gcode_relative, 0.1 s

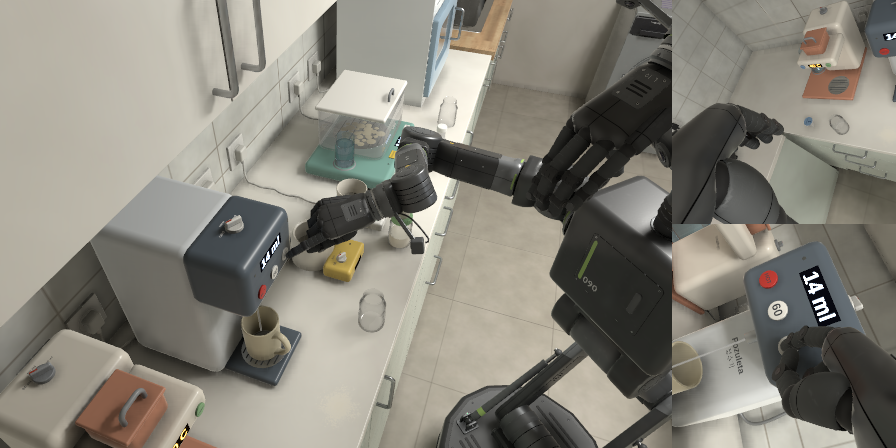R 565 -305 1176, 43 -44 -78, 90 18 40, 0, tips 33 78 94, 30 109 121, 5 40 64, -10 37 59, -22 38 54. L 367 38 1518, 0 0 -100, -100 0 0, 96, tips 15 12 123, 21 -106 124, 4 -106 125, -13 -107 122, -28 -104 102. Camera 808 333 1878, -30 -66 -69, -91 41 0

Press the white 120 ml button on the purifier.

T1 G91 G1 X-9.6 Y10.2 Z1.9
T2 G91 G1 X0.7 Y-0.2 Z-0.1
